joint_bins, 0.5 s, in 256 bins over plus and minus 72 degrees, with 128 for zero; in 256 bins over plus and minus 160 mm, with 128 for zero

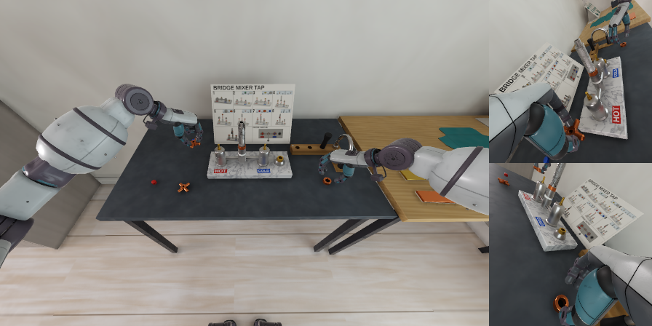R joints 77 79 -74 112 81 -35 -9, 624 -374 836, 3 2 -100, 77 63 3, 46, tips 21 25 153, 34 91 155, 9 91 154. L joints 69 51 -39 105 75 -69 -16, 723 220 941, 2 -3 -100, -60 80 -3, 7, tips 21 -39 153, 24 -78 155, 9 -55 79. Torso joints 458. Base. Head 0 50. Camera 204 0 1412, 64 0 -77, 0 -100 0

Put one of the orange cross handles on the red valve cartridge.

128 128 128 128 128 128 128 98 128 128 128 128 128 128 128 128 128 135 116 122 139 104 120 165 0 128 128 128 128 128 128 128 128 128 128 128 128 128 128 128
